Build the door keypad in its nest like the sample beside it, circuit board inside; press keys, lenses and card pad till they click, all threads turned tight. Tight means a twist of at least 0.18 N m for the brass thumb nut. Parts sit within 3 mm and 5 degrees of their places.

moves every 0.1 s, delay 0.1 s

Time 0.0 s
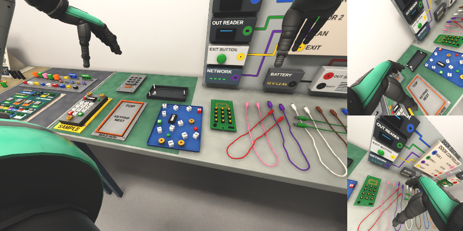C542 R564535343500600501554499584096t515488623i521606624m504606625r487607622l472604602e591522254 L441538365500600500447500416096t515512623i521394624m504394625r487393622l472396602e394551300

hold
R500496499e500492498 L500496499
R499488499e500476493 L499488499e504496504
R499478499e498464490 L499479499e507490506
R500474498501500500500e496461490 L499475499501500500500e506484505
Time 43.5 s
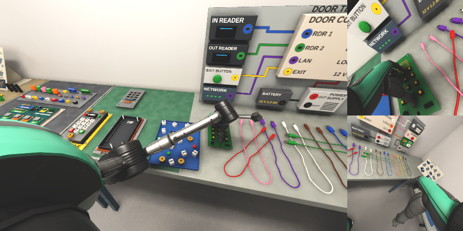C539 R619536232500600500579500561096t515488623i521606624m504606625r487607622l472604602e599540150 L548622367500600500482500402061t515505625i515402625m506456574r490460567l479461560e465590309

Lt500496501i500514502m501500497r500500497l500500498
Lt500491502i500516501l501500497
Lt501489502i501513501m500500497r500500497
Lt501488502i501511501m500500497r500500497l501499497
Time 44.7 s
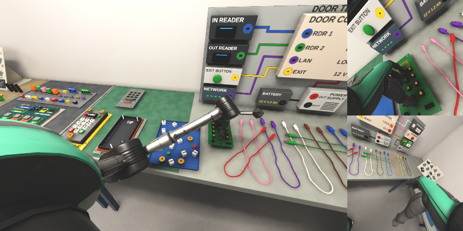C539 R619536232500600500579500561096t515488623i521606624m504606625r487607622l472604602e599540149 L547616366500600500482500402061t515507625i515405626m506456565r490460558l479460552e466589310

L478467500m500499498r500499499l500499499
L461478500
L450490499
L445496499500501500500r499499499
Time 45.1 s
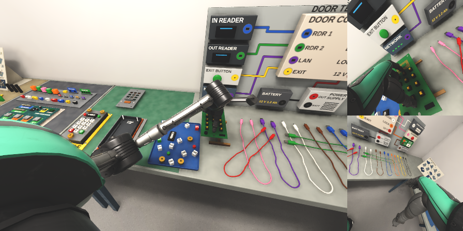C539 R619536232500600500579500561096t515488623i521606624m504606625r487607622l472604602e599540149 L536604366501600500482500402061t515507625i515405626m506455563r490459557l478459551e459587313

L444500499
L444500499
L444500499
L443500499
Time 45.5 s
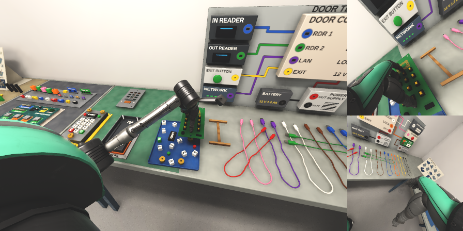C539 R619536232500600500579500561096t515488623i521606624m504606625r487607622l472604602e599540149 L513603366501600501481501402061t515507625i515405626m506455563r490458556l478458551e438588310

L444500499499501501500
L444500499e448482481
L444499499e450480477
L445498499e457483472
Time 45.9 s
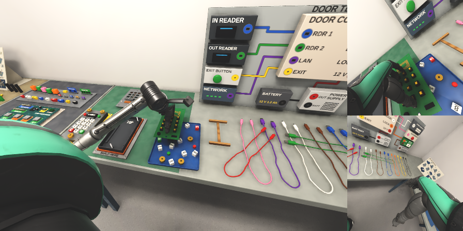C539 R619536232500600500579500561096t515488623i521606624m504606625r487607622l472604602e599540149 L489604366500600500480500402061t515507625i515405626m506455563r490458556l478458551e416584302

L446499500e465490467
L445499500500501500500e474497463
L444499500
L444499501
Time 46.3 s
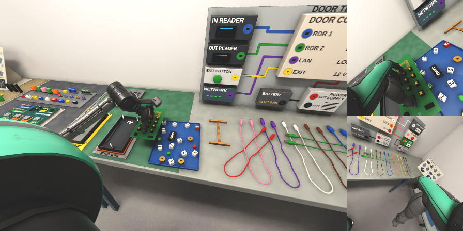C539 R619536232500600500579500561096t515488623i521606624m504606625r487607622l472604602e599540149 L465603365501600500479500402061t515507625i515405626m506455563r490458556l478458551e400579288

L445499501
L446499501
L453501500
L463504500
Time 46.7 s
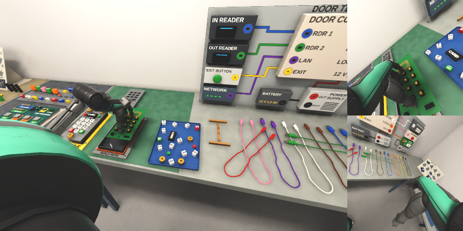C539 R619536232500600500579500561096t515488623i521606624m504606625r487607622l472604602e599540150 L442603365501600500479500402061t515507625i515405626m506455562r490458556l478458551e397582273

L476510500
L488514500
L496514500
L499511500
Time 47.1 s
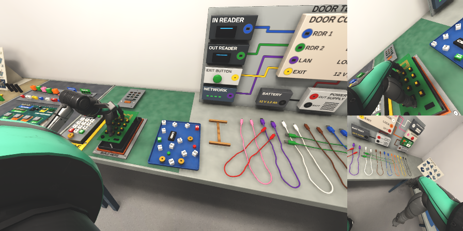C539 R619536232500600500579500561096t515488623i521606624m504606625r487607622l472604602e599540149 L433608365501600500479500402061t515507625i515405626m506455563r490458556l478458551e397583267

L500507500
L500504500
hold
hold
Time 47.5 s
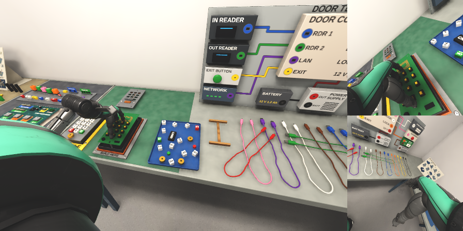C539 R619536232500600500579500561096t515488623i521606624m504606625r487607622l472604602e599540149 L433610365500600500479500402061t515507625i515405626m506455563r490458556l478458551e397584266

hold
L500501501
L499503501500501499500
L499504502
L499505501
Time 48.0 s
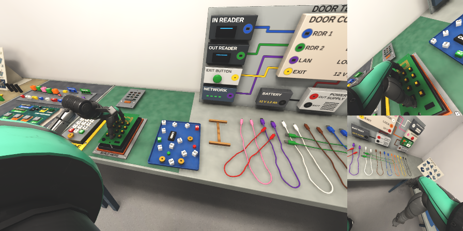C539 R619536232500600500579500561096t515488623i521606624m504606625r487607622l472604602e599540149 L433611365501600499479500402061t515507625i515405626m506455563r490458556l478458551e397584266

L500505501
L500505500
L500504500
L500506499
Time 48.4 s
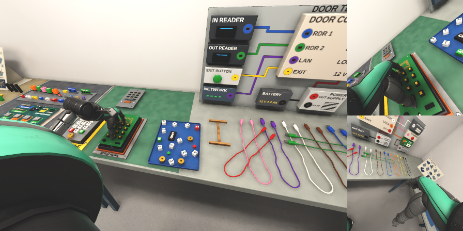C539 R619536232500600500579500561096t515488623i521606624m504606625r487607622l472604602e599540150 L433613366501600500479500402061t515507624i515406626m506455563r490458556l478458551e398585266

L500506500
L500505500
L500504500
L500505500
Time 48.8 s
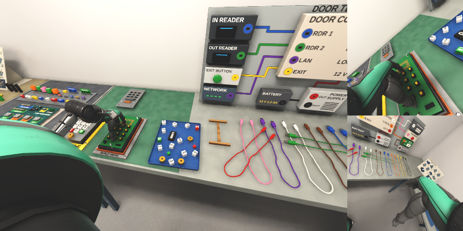C539 R619536232500600500579500561096t515488623i521606624m504606625r487607622l472604602e599540149 L433616365501600499479500402061t515507624i515405626m506455563r490458556l478458551e398585265

L500505500
L500505500
L500505500
L500505500
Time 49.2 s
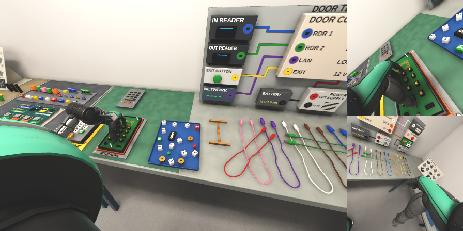C539 R619536232500600500579500561096t515488623i521606624m504606625r487607622l472604602e599540149 L433618365501600499478500402061t515507624i515406626m506455563r490458556l478458551e398586264

L500504500
L500503500
hold
hold
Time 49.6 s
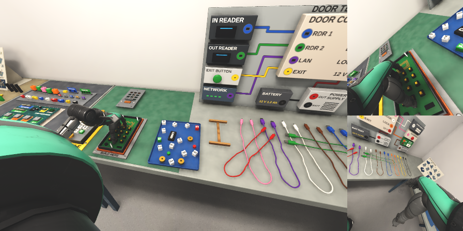C539 R619536232500600500579500561096t515488623i521606624m504606625r487607622l472604602e599540150 L432620366501600500479500402061t515507624i515405626m506455563r490458556l478458551e399586264

Lt499490502r500499500
L500502500t499495501i500505501
Lt501500500i500499500r500501500
L500502500499500500500t500501500r500501500
Lt500501500i500498500
Lt500502500i500498500
Lt500503499i500496500
Lt500504499i500491498m500501505r500501502l500501501
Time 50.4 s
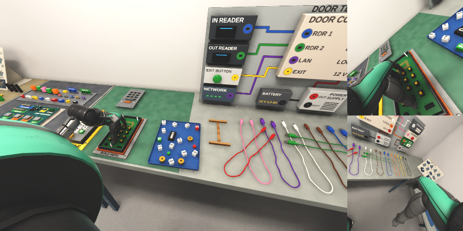C539 R619536232500600500579500561096t515488623i521606624m504606625r487607622l472604602e599540150 L433620366501600500479500402065t515509624i515403626m506455563r490459556l478458551e399586264

Lt500504499i500491498m500502507r500501506l501502505
Li500492497m500501509r500500505l500501504
Lm500500506r500500503l500501503
L500493500m500499504r500500502l500500502e497496501
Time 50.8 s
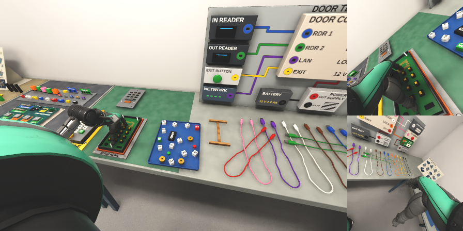C539 R619536232500600500579500561096t515488623i521606624m504606625r487607622l472604602e599540150 L433620366501600499479499402072t515513623i515395624m506457571r490459561l478460555e399586264

L500483499m500500502r500500502e495494503
L500473500t500499500i500498499m500500502r500500502l501500502
L500466500i500499500r500500502
L500466500t500498501i500499500r500500502l500500502
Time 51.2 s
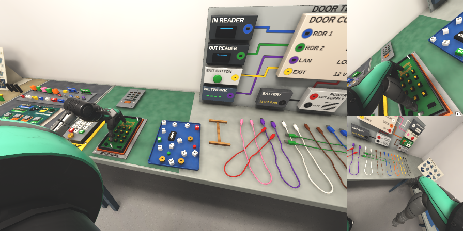C539 R619536232500600500579500561096t515488623i521606624m504606625r487607622l472604602e599540149 L433614365501600499479499402072t515514623i515396624m506457574r490459563l478460557e397584265

L500473500i500499500r500500502l500500502
L500483500
L500492500
hold
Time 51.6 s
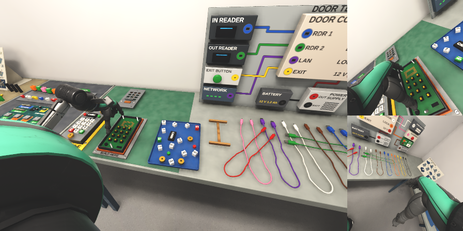C539 R619536232500600500579500561096t515488623i521606624m504606625r487607622l472604602e599540150 L433602365501600499479500402070t515511623i515395624m506457574r490459566l478460559e396582269

hold
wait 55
B499502498
B498506494
B496512489
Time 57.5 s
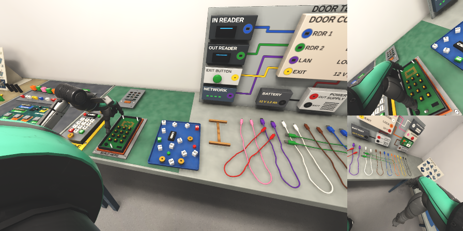C539 R619536232500600500579500561096t515488623i521606624m504606625r487607622l472604602e599540150 L433602365501600499479499402070t515511623i515395624m506457574r490459566l478460559e396582269

B494518483
B492524478
B491529473
B490533468
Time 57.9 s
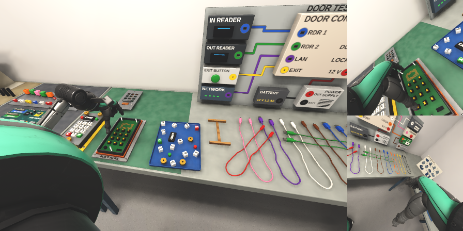C539 R619537232500600500579500561096t515488623i521606624m504606625r487607622l472604602e596540149 L432602365501600499479499402070t515511623i515395624m506457574r490459566l478460559e394582270

B489537464
B487541461
B486544458
B486546455
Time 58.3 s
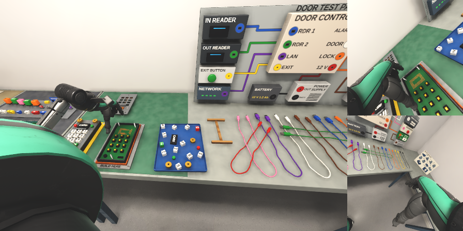C539 R619536232500600500579500561096t515488623i521606624m504606625r487607622l472604602e598540150 L432602365501600499479499402070t515511623i515395624m506457574r490459566l478460559e395582269

B486548454
B486549453
B485549453
B485549454
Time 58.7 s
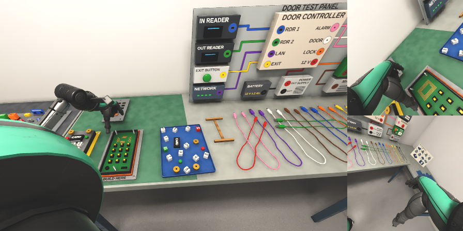C539 R619536232500600500579500561096t515488623i521606624m504606625r487607622l472604602e599540150 L433602365501600499479499402070t515511623i515395624m506457574r490459566l478460559e396582269

B486548455
B487545456
B487542458
B487540462
